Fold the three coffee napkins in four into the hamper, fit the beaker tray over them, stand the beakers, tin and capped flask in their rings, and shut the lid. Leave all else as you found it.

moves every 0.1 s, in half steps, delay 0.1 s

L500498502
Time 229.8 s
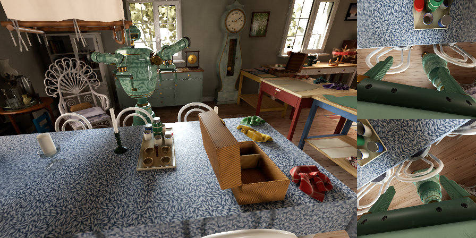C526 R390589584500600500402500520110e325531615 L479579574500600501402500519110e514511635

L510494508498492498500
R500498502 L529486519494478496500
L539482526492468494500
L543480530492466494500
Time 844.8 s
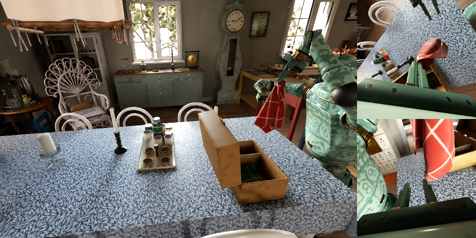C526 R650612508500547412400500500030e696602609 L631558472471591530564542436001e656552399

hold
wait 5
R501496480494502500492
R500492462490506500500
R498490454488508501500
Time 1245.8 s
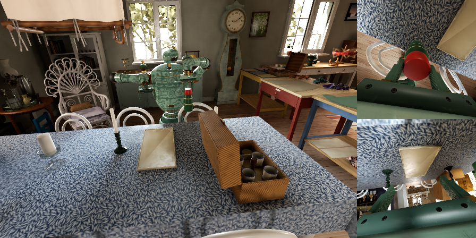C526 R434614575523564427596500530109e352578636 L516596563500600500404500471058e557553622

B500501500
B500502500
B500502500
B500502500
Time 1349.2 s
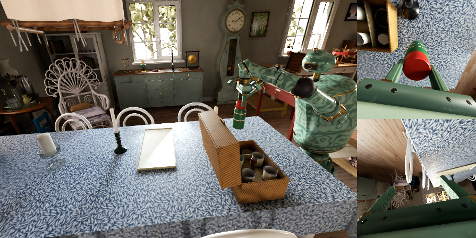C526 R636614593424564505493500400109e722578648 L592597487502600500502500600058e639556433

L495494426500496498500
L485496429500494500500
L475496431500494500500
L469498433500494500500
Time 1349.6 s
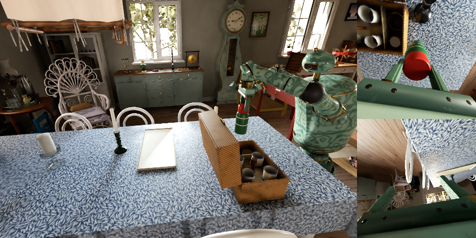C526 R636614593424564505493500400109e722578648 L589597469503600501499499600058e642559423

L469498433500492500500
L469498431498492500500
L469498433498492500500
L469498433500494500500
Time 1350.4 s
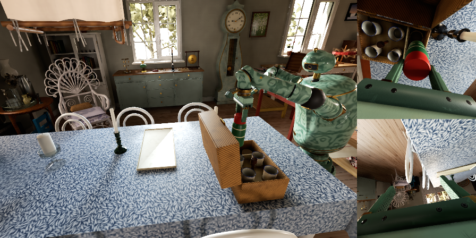C526 R636614593424564505493500400109e722578648 L575599443503600501490499599058e640565422

L476518495
L486508497500500500500
hold
hold
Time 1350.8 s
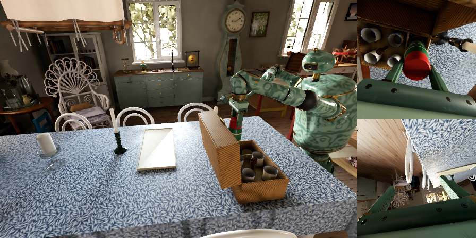C526 R636614593424564505493500400109e722578648 L571603441503600501490500599058e637566425

hold
hold
hold
L500506500
L500516500
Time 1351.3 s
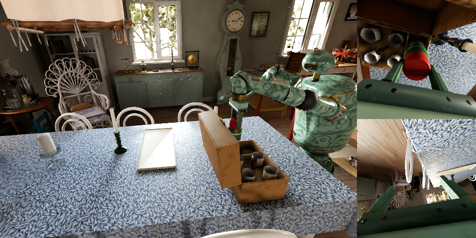C526 R636614593424564505493500400109e722578648 L571603442503600501490500599058e637566425

L498520500
L498518500498500500500
L500518500
L500518500
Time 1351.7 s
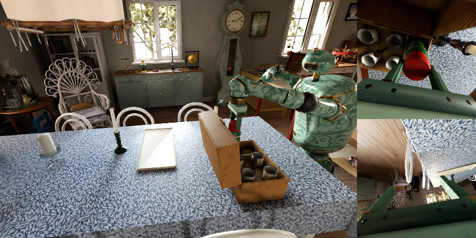C526 R636614593424564505493500400109e722578648 L570608442503600500490500599058e637569424

L500518500
L502516500
L502512500
L502512500
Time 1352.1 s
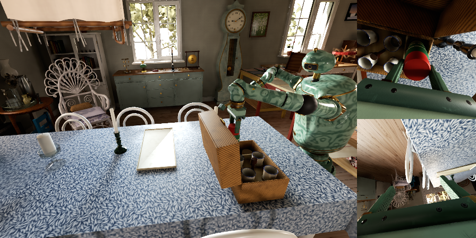C526 R636614593424564505493500400109e722578648 L569613442503600500490501599058e637572422

L502514500
L502512500
L504504500
hold
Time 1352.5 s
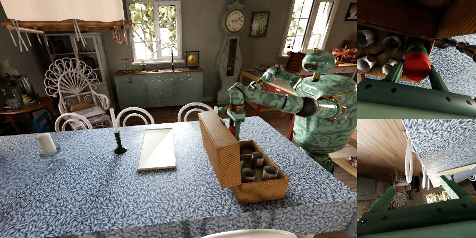C526 R636614593424564505493500400109e722578648 L569617441503600500490501599058e637573422

hold
hold
L502496500
L502500500
L502504500
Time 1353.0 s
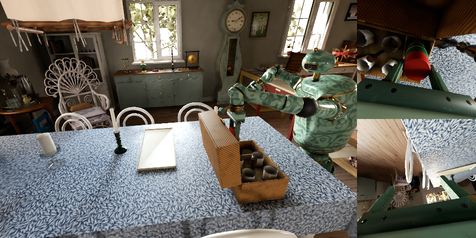C526 R636614593424564505493500400109e722578648 L570617442503600500490501599058e637573421

L502506500
L502506500
L502506500
L502504502
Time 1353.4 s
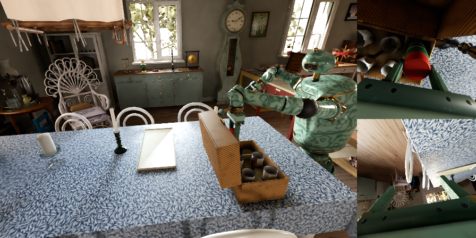C526 R636614593424564505493500400109e722578648 L569620441503600500490501599058e637575420

L502504500
L502506500
L502506500
L502506500
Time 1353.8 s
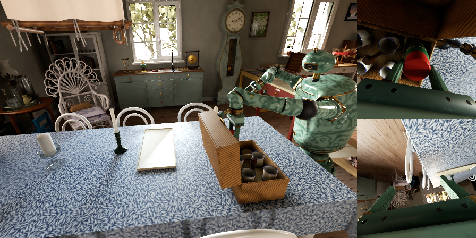C526 R636614593424564505493500400109e722578648 L569622441503600500490501599058e637575420

L502506500
L502506500
L502506500
L502506500
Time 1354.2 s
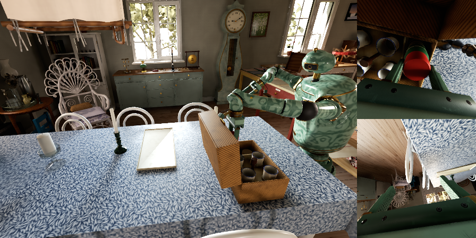C526 R636614593424564505493500400109e722578648 L569624442503600500490501599058e637577420

L502506500
L502504500
L502502500
L502502500
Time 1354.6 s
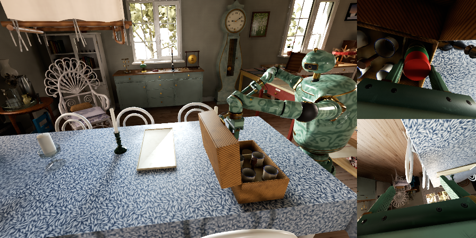C526 R636614593424564505493500400109e722578648 L569627441503600500490501599058e637578419

L502502500
L502500500
L502500500
L502500500
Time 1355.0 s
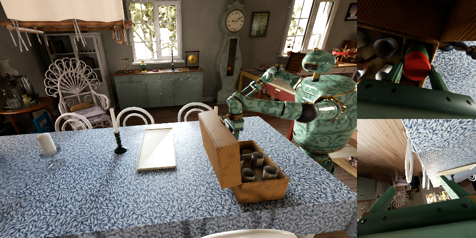C526 R636614593424564505493500400109e722578648 L569629441503600500490500599058e637579419

L502500500
L502504500
L502496500
hold
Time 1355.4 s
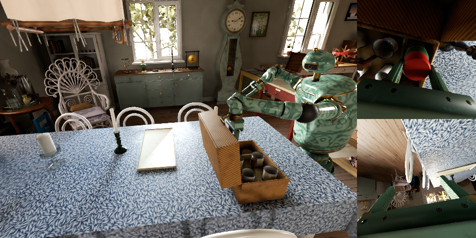C526 R636614593424564505493500400109e722578648 L569629441503600500490500599058e637579419

hold
hold
hold
hold
L500496500500500500518
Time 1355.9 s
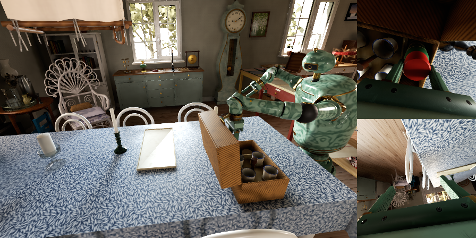C526 R636614593424564505493500400109e722578648 L569629441503600500490501599058e637579419

L500498500
hold
L502500500
hold
L502488500
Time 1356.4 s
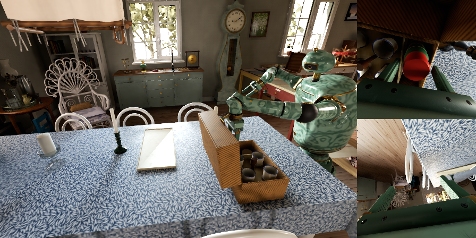C526 R636614593424564505493500400109e722578648 L569629442503600500490501599076e637579419

L502468500
L502454500
L502452500
L502466498
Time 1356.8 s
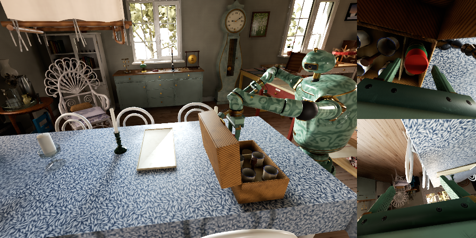C526 R636614593424564505493500400109e722578648 L569622442503600500490501599076e637576420

L502484500
hold
hold
L500498498500500502500
L499490488499500512500
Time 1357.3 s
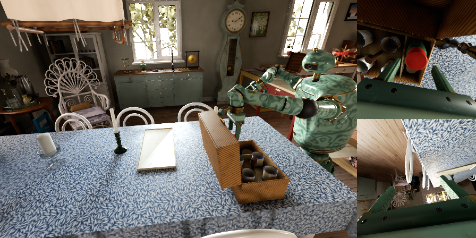C526 R636614593424564505493500400109e722578648 L569619442503600500490501599076e637574421

L499484476497500522500
L499480470497500528500
L497482470497500528500
L497482472499498528500
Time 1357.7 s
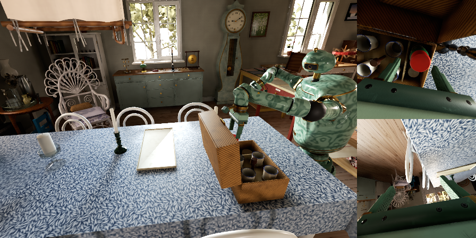C526 R636614593424564505493500400109e722578648 L569616437487599498490501599076e643576411

L497480472499498528500
L499480470497500528500
L497480470495500526500
L493484468495500528500
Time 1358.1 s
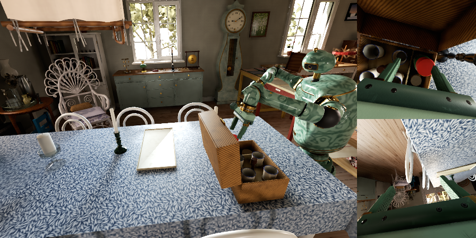C526 R636614593424564505493500400109e722578648 L568612431469595497489500599076e649578404

L486484467497500532500
L484486465497500532500
L484486465495500532500
L484484467495500532500
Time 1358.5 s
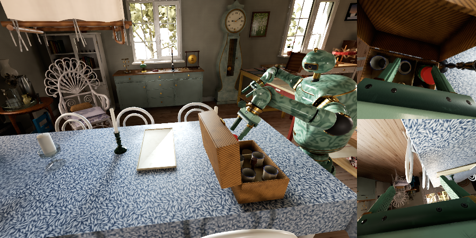C526 R636614593424564505493500400109e722578648 L565609424448586495489500599076e656583397

L484484467497500532500
L486482467498500534500
L489484468495500532500
L493490480497500520500
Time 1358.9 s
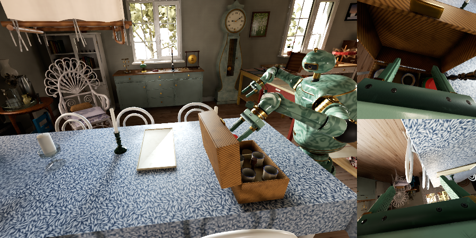C526 R636614593424564505493500400109e722578648 L561606417429571493489500599076e663588391

hold
hold
hold
L502498500
R502490500e500500500 L502488498e500492500
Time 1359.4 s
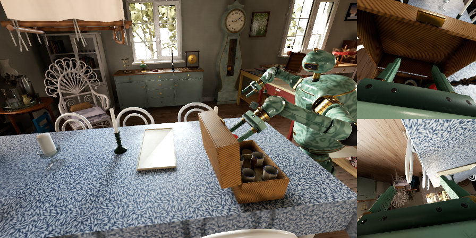C526 R636614593424564505493500400109e722578648 L560605415423564492490500599076e666590390

R504474500e504498498 L504474498e502480500
R504460500500500502500e506490496 L504458500e502470500
R504450498e506482494 L504448500e500468502
R502456498e504480494 L502456500e500470504
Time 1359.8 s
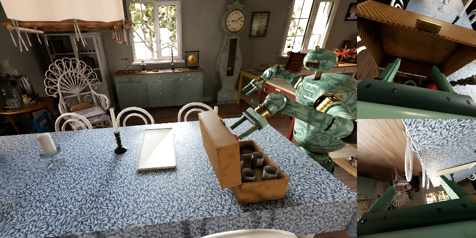C526 R636608593423564505493500400109e723576647 L561598415423564492490500599076e666584390

R500466498e504478494 L502466500e502472502
R500468500e506476496 L502468498500498502500e502472502
R502466500e506476496 L502466500e502472504
R502468500e506476496 L500468500e502470504
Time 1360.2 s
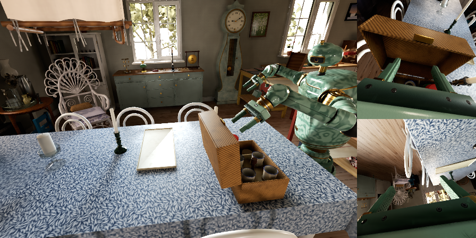C526 R636600593423564505493500400109e724571646 L561590415423563492489500599076e666578391

R502466500e506474494 L500464500e500470504
R502464500e506472494 L502464500e500468504
R500462500e506472494 L502464500e500468504
R500458500e506470494 L500458500e498464506
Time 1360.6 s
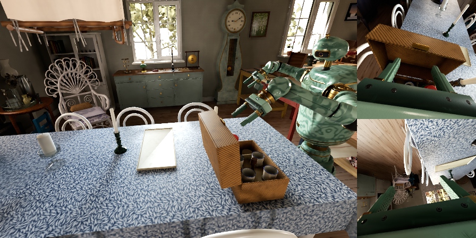C526 R637593593423564505493500400109e725567645 L561584415423563492489500599076e666573391

R500456500e506468494 L500458500e498464506
R500460500e504470494 L500460502e496466508
R498466500e504474494 L500466500500500498500e496470508
R498476500e504480494 L498476502e498474506
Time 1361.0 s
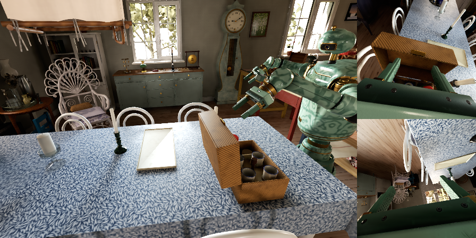C526 R636584593423564505493500400109e726559643 L561574415423563492489500599076e665564393

R500490500500500498500e500496496 Le498490504
L500498500
hold
R500496500
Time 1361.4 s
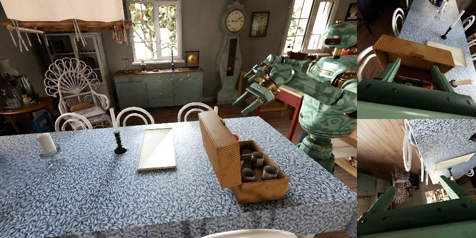C526 R636582593424565505493500400109e726558643 L561573415424564492489500599076e665563394

hold
L502498500500500500490
L488508499
L472520497
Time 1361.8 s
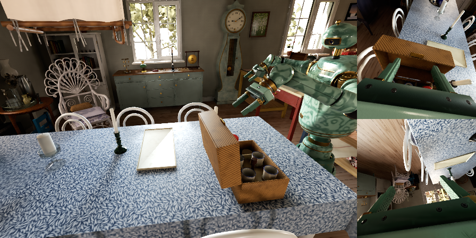C526 R636582593424564505493500400109e726558643 L560573415424564492489500599066e664563394

L464526498
L464526498
L464526498
L466526498
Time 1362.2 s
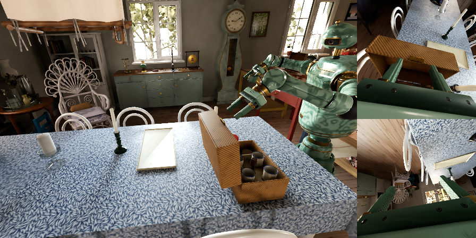C526 R636582593424564505493500400109e726558643 L553578414424564492489500599066e661565397

L474520497
L484514499
L488510499
L490510498500502500500
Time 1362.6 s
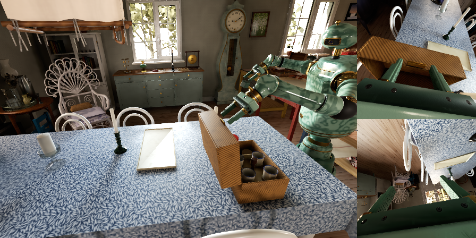C526 R636582593424564505493500400109e726558643 L547583414424564492489500599066e656567402

L490510498
L490508498
L494504498
hold
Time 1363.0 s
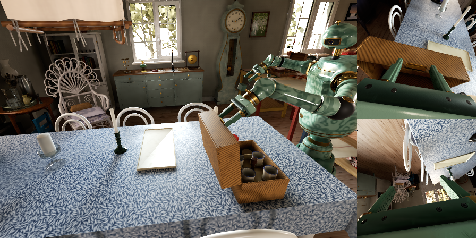C526 R636582593424564505493500400109e726558643 L545585414424564492490500600066e655567403

L500500500
hold
hold
hold
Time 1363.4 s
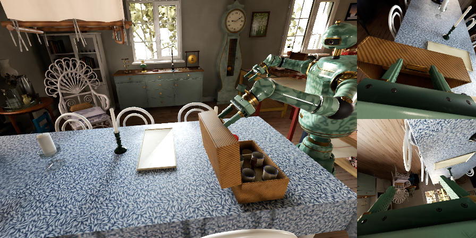C526 R636582593424564505493500400109e726558643 L544586414424564492490500599066e655567403

L500500500500498500497
hold
L500500502500498500497
hold
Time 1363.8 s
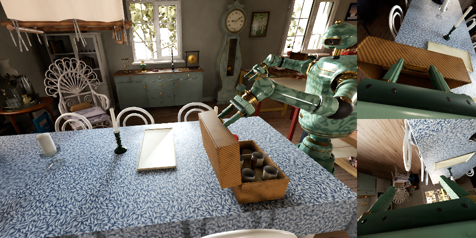C526 R636582593424564505493500400109e726558643 L544586414424564491489500599060e655568404

L502500500500500500497
hold
L502500498500500500497
hold
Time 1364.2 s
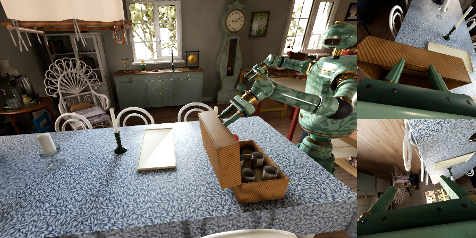C526 R636582593424564505493500400109e726558643 L544586414424564491489500599054e655568404

L500500500500500500497
hold
L500500500502500500497
hold
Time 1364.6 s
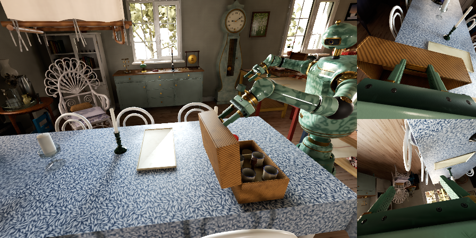C526 R636582593424564505493500400109e726558643 L544586414424564491489500599050e655568404

L502500500500500500497
hold
hold
hold
L510498502502500500500
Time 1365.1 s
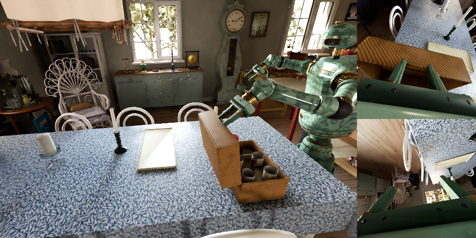C526 R636582593424564505493500400109e726558643 L544586414424564491489501599050e655568403

L520498501502502500500
L524496501
L526496501502500500500
L524498503
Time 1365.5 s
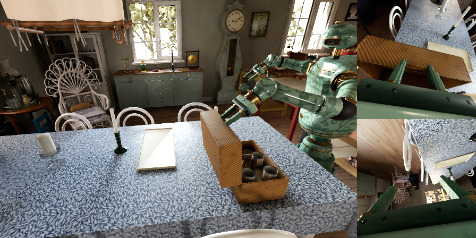C526 R636582593424564505493500400109e726558643 L547585414423564492490500599050e658567401

L524498503502498502500
L524498503
L524500503
L524500503502500500500
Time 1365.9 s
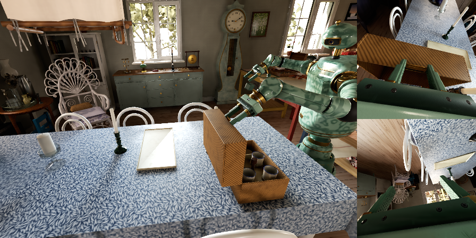C526 R636582593424564505493500400109e726558643 L553585415422562492490500599050e663567396

L524500503502500502500
L524500501
L524502501
L524502503502498500500
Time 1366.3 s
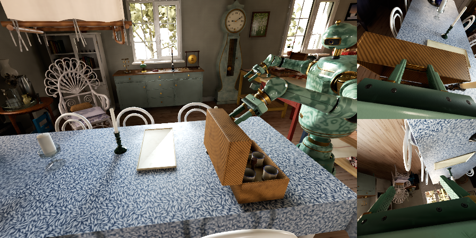C526 R636582593424564505493500400109e726558643 L557585415421561492490500600050e666566393

L524502503502498502500
L522502503
L522502501
L524504503502500500500
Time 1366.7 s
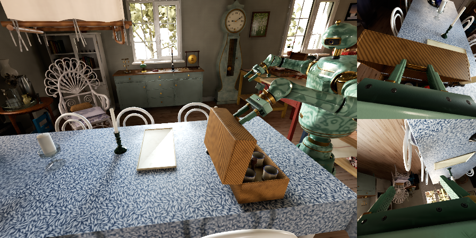C526 R636582593424564505493500400109e726558643 L562585416421560492490500599050e670565390

L524504503502500502500
L524504503
L522504503500500502500
L522506503
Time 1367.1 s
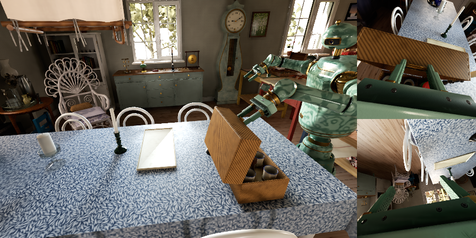C526 R636582593424564505493500400109e726558643 L568586416420560492490499599050e676563387

L522506503
L522506501
L520506501500500502500
L514504501
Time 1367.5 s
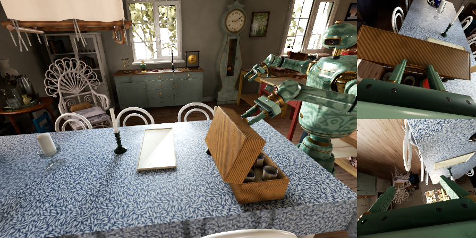C526 R636582593424564505493500400109e726558643 L573587417420559492490500599050e680561384

hold
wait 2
L500500500502500500500
hold
L508502502
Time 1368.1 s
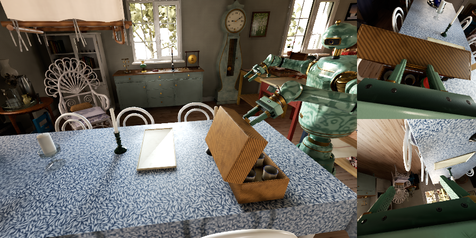C526 R636582593424564505493500400109e726558643 L574588417419558492490500599050e680561384

L518506501500500502500
L524510503
L524510503500500502500
L524510503
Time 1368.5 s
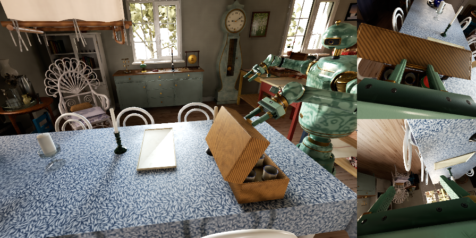C526 R636582593424564505493500400109e726558643 L578589417418557492490500599050e684559383

L522512503
L522512503
L522512503500500502500
L522514503
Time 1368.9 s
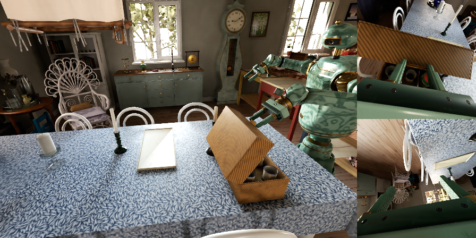C526 R636582593424564505493500400109e726558643 L582591418418557492489500599050e687558382

L522514503
L522514503
L520514503
L520516501
